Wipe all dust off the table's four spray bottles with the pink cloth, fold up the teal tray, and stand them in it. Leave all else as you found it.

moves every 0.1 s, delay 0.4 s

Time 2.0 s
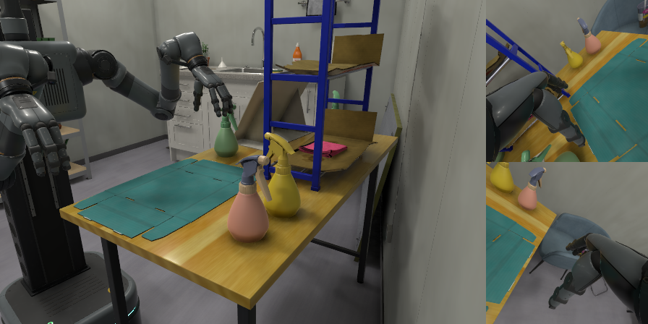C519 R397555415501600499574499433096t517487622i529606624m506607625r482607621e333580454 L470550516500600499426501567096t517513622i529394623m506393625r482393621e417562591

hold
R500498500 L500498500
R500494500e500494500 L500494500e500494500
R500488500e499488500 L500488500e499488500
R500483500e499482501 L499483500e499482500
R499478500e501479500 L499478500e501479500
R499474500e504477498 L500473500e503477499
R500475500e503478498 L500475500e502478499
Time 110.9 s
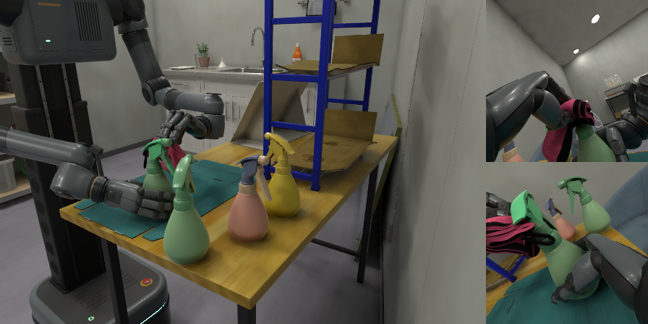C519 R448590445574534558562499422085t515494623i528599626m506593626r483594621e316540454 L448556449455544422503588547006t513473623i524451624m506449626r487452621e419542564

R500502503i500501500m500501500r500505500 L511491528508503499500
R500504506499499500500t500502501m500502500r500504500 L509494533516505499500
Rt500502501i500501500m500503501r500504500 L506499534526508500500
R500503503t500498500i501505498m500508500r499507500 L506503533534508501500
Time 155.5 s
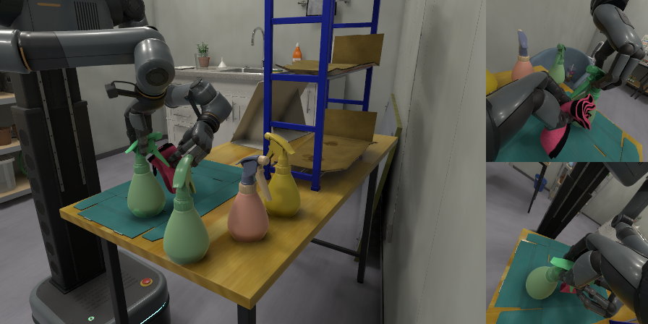C519 R436557442501600500431500573011t517531624i525559625m506558625r487556621e370498415 L452575454424552461455500589005t510473623i523453624m506449626r487451621e421541563

R497506500e506491502 L487509489e504498495
R499506500e503497501 L483505490e501499501
R500504500 L484504491e499500501
R500504499 L490504494
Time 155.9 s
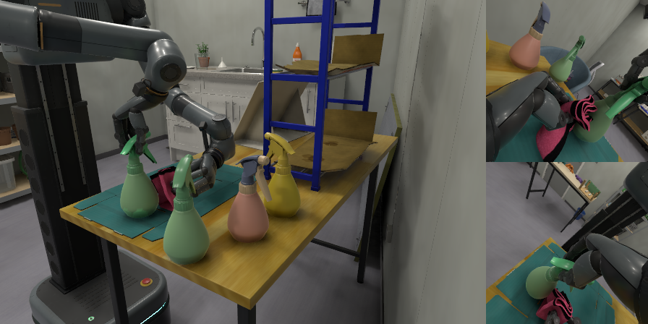C519 R433558441500600500407500537011t517531624i525559625m506558625r487556621e376486414 L453586447417525451448496585005t510473623i523453624m506449626r487451621e428538554

L495502496
Lm500515492
hold
hold
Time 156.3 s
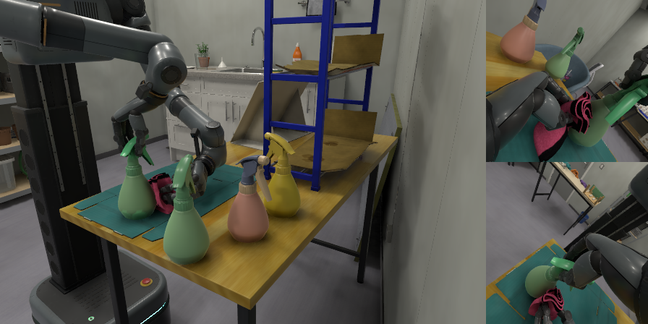C519 R432559442500600500407500536011t517532624i525559625m506558625r487557621e377485415 L448587444417525450448496585005t510473623i523453624m506449626r487451621e429538554

L498503494499502500500
L500504489497506499500
L499494489497505498500
L496480494499502499500
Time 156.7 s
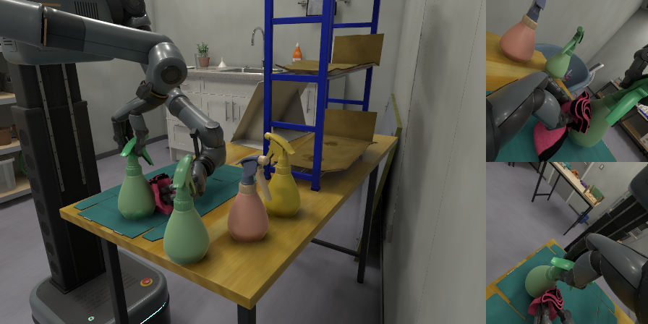C519 R432559442499600500407499536011t517532624i525559625m506558625r487557621e377485414 L448587444417525450448496585005t510473623i523453624m506449626r487451621e429538554

L488468501501499500500
L481461505502496502500
L482461504
L486466501
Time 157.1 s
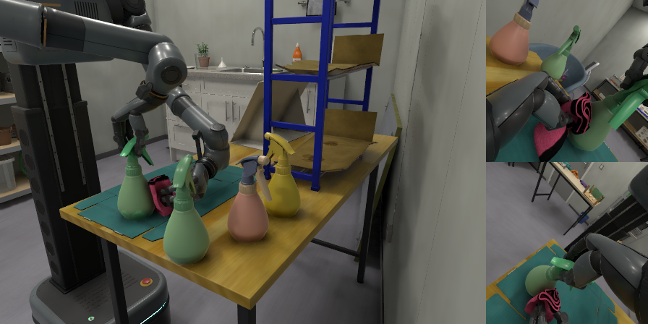C519 R433559441499600500407499536011t517532624i525559625m506558625r487557621e377485414 L448586441415525454453499588005t510473623i523453624m506449626r487451621e431536548

Rt505536483i498476490m500488495 L493483499500499501500
L500504500500498501500
L499504501500498502500
L497492502501498502500
